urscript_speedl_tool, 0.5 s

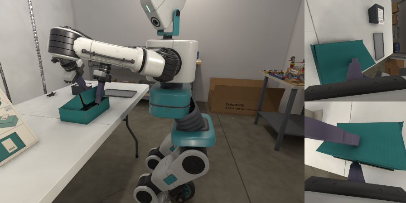R -302 327 916, -20 94 -29, 23 33 92, 0. L -374 263 939, 11 81 57, 18 -58 79, 0. Base. Camera 1157, 1 33 94, 100 -2 0

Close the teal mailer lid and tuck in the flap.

speedl(in_tool([-0.013, -0.001, -0.003, 0.01, 0.09, 0.01]), a=5) # right
rq_move(248) # right
speedl(in_tool([-0.018, -0.025, 0.030, 0.00, -0.02, 0.02]), a=5) # left
rq_move(251) # left
set_base([0.000, 0.000, 0.000])
